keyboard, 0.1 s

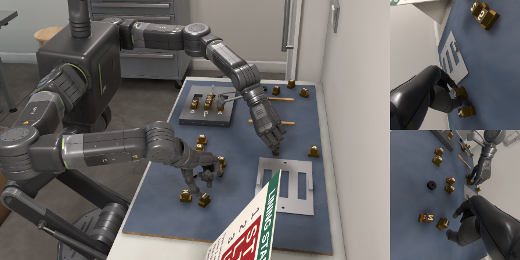R -10 726 835, 22 96 -15, 58 0 82, 17, tips 15 24 124, 15 69 125, 6 44 74, -10 40 66, -21 39 59. L 204 754 1047, 50 87 -1, 3 -1 100, 8, tips 15 -30 125, 15 -63 126, 6 -44 74, -10 -40 66, -21 -39 59. Base. Camera 1670, -2 55 84, 100 5 0

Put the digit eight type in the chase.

R> x1 L> x8 thumb 1 -4 -2 index 0 1 -2 middle 0 0 -1
